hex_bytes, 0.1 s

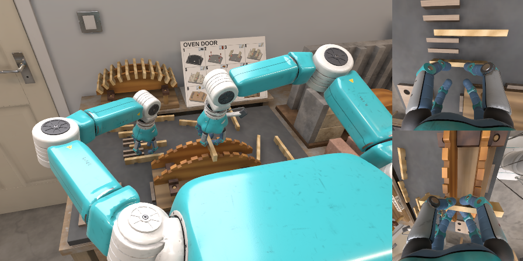R 52 527 588, -7 97 21, -52 15 -84, 13, tips 0 -13 121, 14 0 122, 0 13 123, -13 0 122. L -174 669 691, -14 99 9, 52 0 86, 36, tips 0 25 123, 25 0 123, 0 -25 123, -25 0 123. Base. Camera 1551, 2 64 77, 100 -3 0

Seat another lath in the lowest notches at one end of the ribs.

80F809838800800800FFF8008008008008008008008008008008008007E47F88A0800800800B63800800800800800800800800800800800800800800800
